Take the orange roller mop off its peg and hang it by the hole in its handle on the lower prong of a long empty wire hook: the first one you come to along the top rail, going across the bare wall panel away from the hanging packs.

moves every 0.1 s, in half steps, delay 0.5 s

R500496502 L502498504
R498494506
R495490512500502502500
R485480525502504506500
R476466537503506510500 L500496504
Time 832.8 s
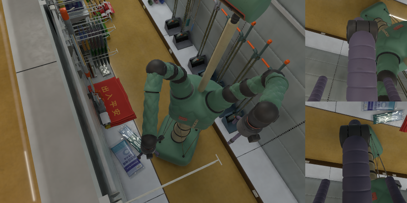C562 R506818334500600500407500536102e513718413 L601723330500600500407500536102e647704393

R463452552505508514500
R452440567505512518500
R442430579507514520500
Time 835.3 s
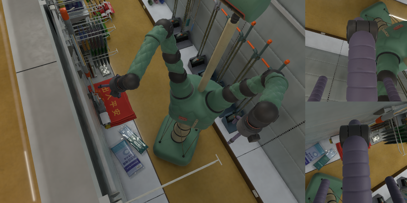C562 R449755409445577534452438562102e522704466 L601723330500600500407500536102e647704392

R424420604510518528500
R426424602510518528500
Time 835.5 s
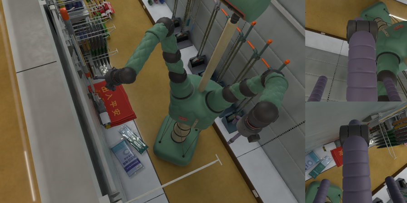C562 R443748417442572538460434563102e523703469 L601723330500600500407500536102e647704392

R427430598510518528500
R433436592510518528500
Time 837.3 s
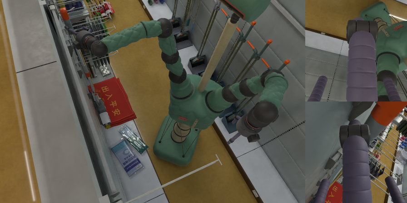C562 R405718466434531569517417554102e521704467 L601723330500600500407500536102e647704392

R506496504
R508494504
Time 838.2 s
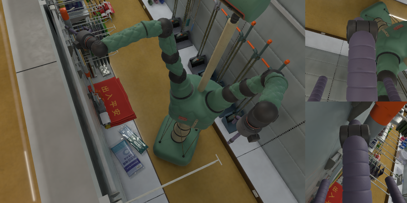C562 R405718466434531569518418554102e522704467 L601723330500600500407500536102e647704392

R451520551500500500480
R447522557
R449522555500500500490
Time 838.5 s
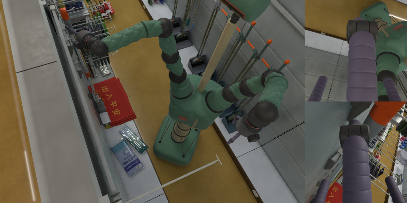C562 R405717466434531569518418554102e522704467 L601723330500600500407500536102e647704392

R459518546
R472512536
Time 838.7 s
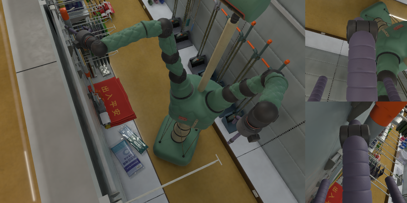C562 R404718467434531569517418554099e521704467 L601723330500600500407500536102e647704392

R485506523
R497500512
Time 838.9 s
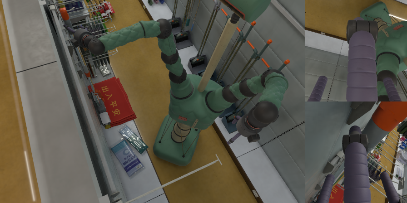C562 R400720471434531569518418554081e519704466 L601723330500600500407500536102e647704392

hold
R504496502500500500460
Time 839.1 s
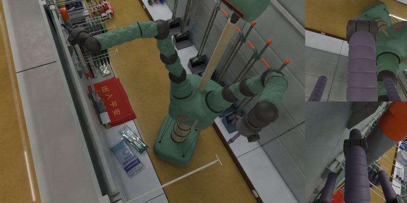C562 R395722475435531569518418554072e517705465 L601723330500600500407500536102e647704392

R504496502500500500460
R504496502500500500460
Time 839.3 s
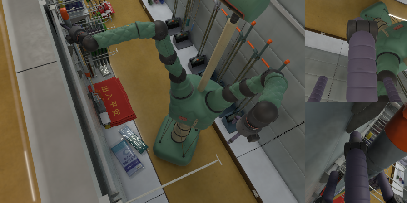C562 R392724479435531569517418554071e515706465 L601723331500600500407500536102e647704392

hold
hold
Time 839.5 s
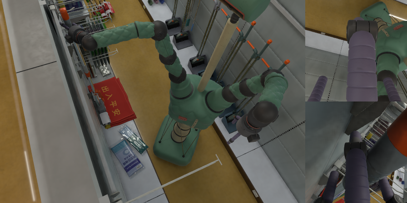C562 R391724480434531569517418554071e515706465 L601723330500600500407500536102e647704392

R504496502500500500460
R504496502500500500460
R504496502500500500490
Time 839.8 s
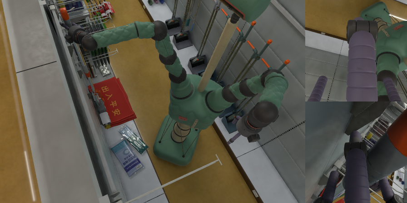C562 R391724480434531569517417554071e515706465 L601723330500600500407500536102e647704392

R504496502500500500490
R504496502500500500490
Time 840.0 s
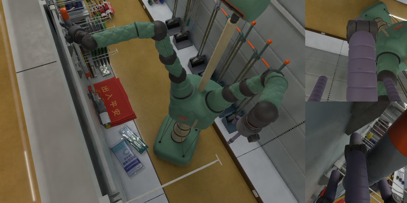C562 R391724480434531569517417554059e515706465 L601723330500600500407500536102e647704392

hold
hold
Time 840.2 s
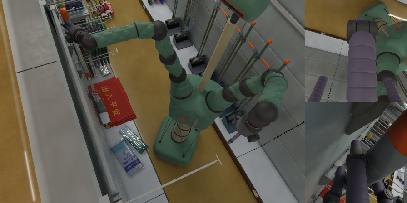C562 R391724480434531569517417554045e515706465 L601723330500600500407500536102e647704392

hold
hold
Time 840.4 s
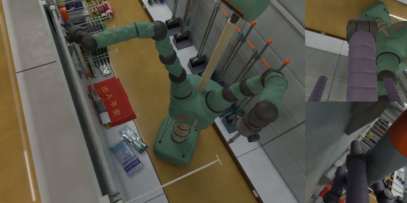C562 R391724480435531569517417554044e515706465 L601723330500600500407500536102e647704392

hold
R504492502
R506488504502500498500
R512486505504500494500
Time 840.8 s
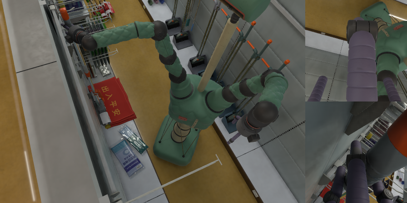C562 R391724480435531569517418554044e515706465 L601723330500600500407500536102e647704392

R521486509505500490500
R533486514507500486500
R543488518509500483500
R549488521509500483500
R549486521507500484500
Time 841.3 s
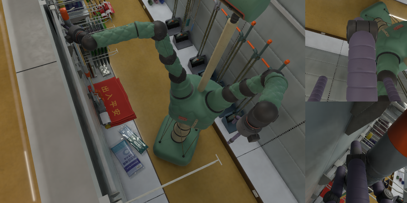C562 R391724480435531569517417554044e515706465 L601723330500600500407500536102e647704392

R547486519505500486500
R545484520
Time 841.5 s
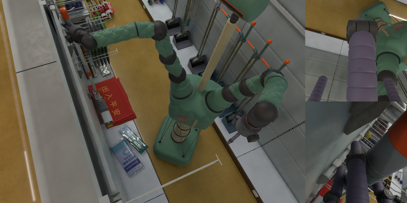C562 R392724480435532569515416553044e515706465 L601723330500600500407500536102e647704392

R547486519
R547484519
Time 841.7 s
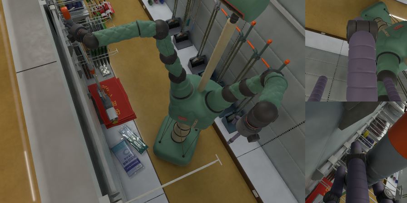C562 R395723482437533570511415551044e517705466 L601723330500600500407500536102e647704392

R551484521
R553482523
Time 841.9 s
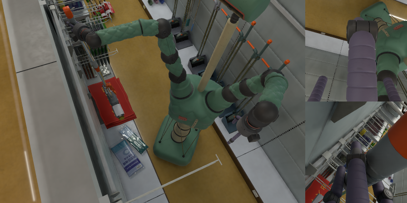C562 R399722484438534571507413549044e520704467 L601723331500600500407500536102e647704392

R557482525
R561484525504500496500
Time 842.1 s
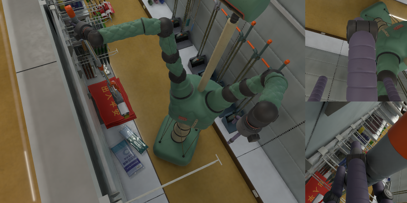C562 R402722485439536571505413549044e522704468 L601723330500600500407500536102e647704392

R569486518502498496500
R577488508500494498500
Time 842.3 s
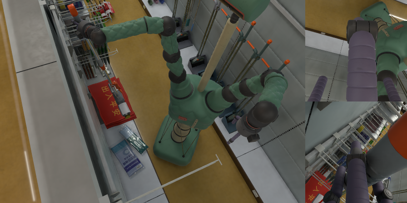C562 R405721486439536570506413549044e526703469 L601723330500600500407500536102e647704392

R583490485498486498500
R588490461494476500500
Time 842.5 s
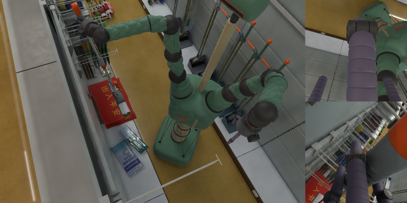C562 R409720488438535570507413550044e530702471 L601723330500600500407500536102e647704392

R586492433492468500500
R585494413492462502500
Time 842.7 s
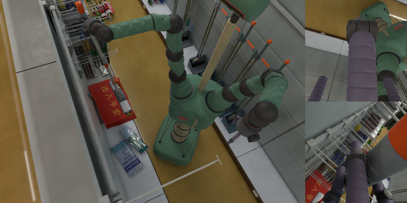C562 R414719490438535570506413549044e534701472 L601723330500600500407500536102e647704392

R582496395492458502500
R580496383492454502500
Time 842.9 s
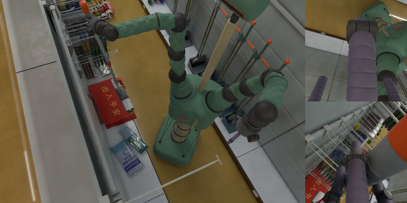C562 R420719490437535569506413549044e540700474 L601723331500600500407500536102e647704392

R579496375492452502500
R577496372492450504500
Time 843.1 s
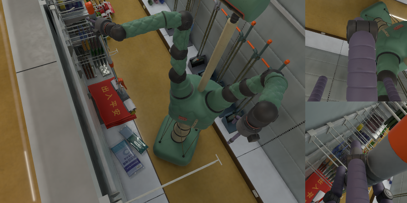C562 R427718487432535564503414550044e548701478 L601723331500600500407500536102e647704392

R577496370494450504500
R577494368494450504500
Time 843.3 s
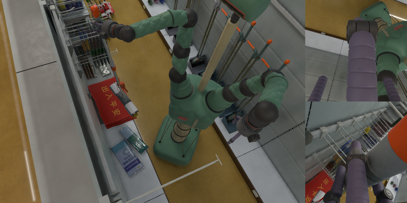C562 R433718480425536556498415553044e555702485 L601723330500600500407500536102e647704392

R577494366494450504500
R579496365496450504500
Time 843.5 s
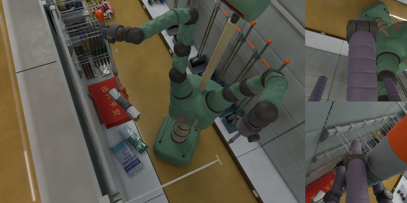C562 R440718470418536545492416554044e558706494 L601723330500600500407500536102e646704392

R581496367496450504500
R583496369498450504500
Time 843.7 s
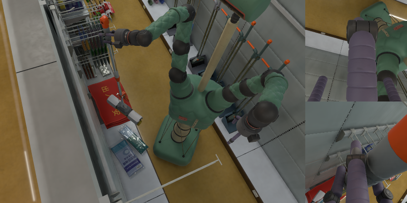C562 R446718459413536533486417554044e555711504 L601723330500600500407500536102e646704392

R587496369498450504500
R591496369500450504500
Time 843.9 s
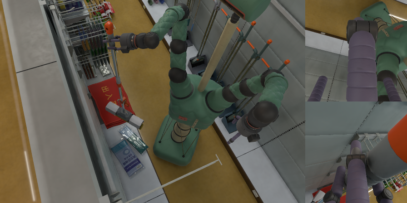C562 R452718449409535520480418553044e548716512 L601723331500600500407500536102e646704392

R593496371500450502500
R595496374500450502500
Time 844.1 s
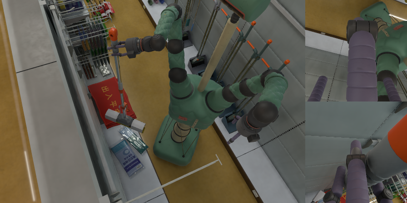C562 R458719438406535506473418551044e538720515 L601723330500600500407500536102e646704392

R597496376500450502500
R601496378500450502500
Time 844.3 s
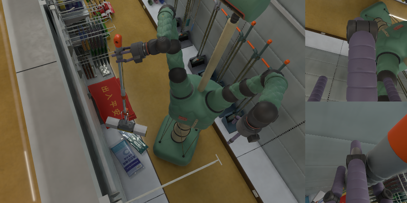C562 R464719427406534493467419548044e530722516 L601723330500600500407500536102e646704392

R603494380500450502500
R606494382500448502500
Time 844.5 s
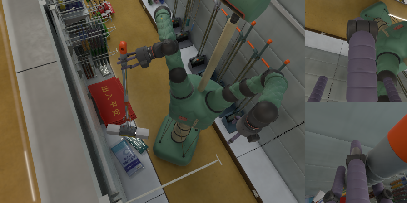C562 R471719417408533480461419543044e523723513 L601723330500600500407500536102e646704392

R608496386502448502500
R612496388502448502500
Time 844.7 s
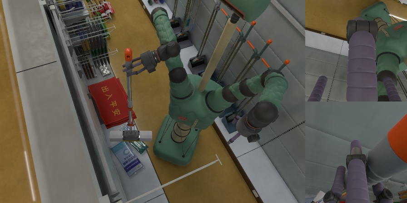C562 R478719407411533468456419538044e518723510 L601723330500600500407500536102e647704392

R614496391500450502500
R616496393500450502500
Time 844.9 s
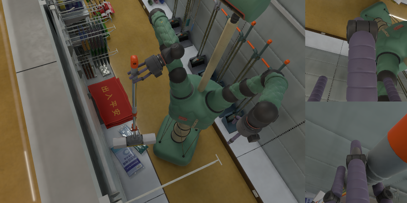C562 R485719397417533456451419532044e515722506 L601723330500600500407500536102e647704392

R616494395500450500500
R618494397500450500500
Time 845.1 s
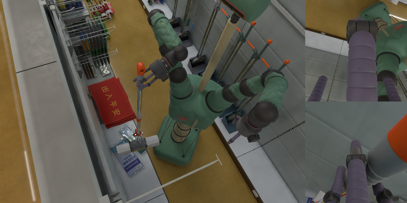C562 R493719387424533445447419524044e514720502 L601723330500600500407500536102e647704392

R621494401500450500500
R623496403500450500500
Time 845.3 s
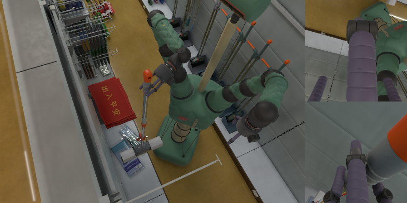C562 R502719378432534435444419516044e513718499 L601723330500600500407500536102e647704392

R623496405500448500500
R623494405500448500500
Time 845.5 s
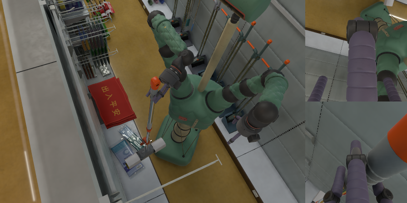C562 R511720370441534426443419509044e513716495 L601723330500600500407500536102e647704392

R621494405500448500500
R619494407502450498500
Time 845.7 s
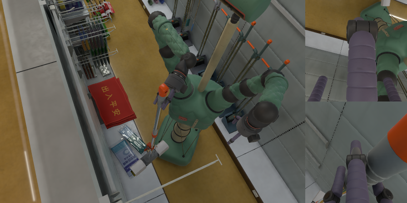C562 R520720361452533419442419501044e514713491 L601723330500600500407500536102e647704392

R617494407504450498500
R613494408504450496500
